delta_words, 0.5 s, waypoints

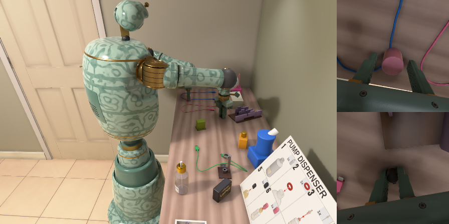R 289 743 1153, 0 100 0, 45 0 -89, 18. L 100 721 1399, 0 100 1, -9 1 -100, 55. Base. Camera 755, -3 52 86, 100 6 0

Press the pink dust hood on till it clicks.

R right 0 tipaway 0 close 7 L down 13 tipaway 0 B500500500
